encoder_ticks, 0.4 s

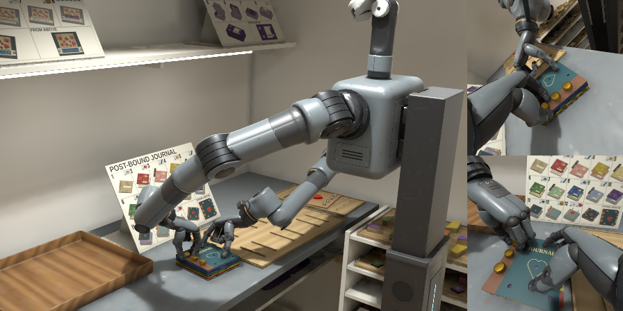R joints 37 12 -88 82 -10 -60 133, 450 182 46, 9 52 -85, 97 -23 -4, 53, tips 20 -1 124, 28 92 126, 6 44 74, -13 41 65. L joints 49 59 -89 61 -38 62 56, 491 264 49, -2 -5 -100, 27 96 -5, 17, tips 16 -31 123, 25 -64 123, 6 -65 124, -13 -40 65. Torso joints 778. Base. Camera -516 1480 806, 55 -79 -27, -82 -58 3
2468,2180,1042,2983,1929,1368,3559,53,20,-1,124,28,92,126,6,44,74,-13,41,65,2608,2722,1032,2737,1618,2756,2686,17,16,-31,123,25,-64,123,6,-65,124,-13,-40,65,778,0,0,2048

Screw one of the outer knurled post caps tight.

2468,2172,1039,2966,1935,1372,3557,52,16,-1,124,27,93,125,6,44,74,-13,41,66,2488,2890,1060,3060,1738,2203,3057,20,17,-32,124,25,-66,125,6,-69,124,-13,-40,67,777,0,0,2048
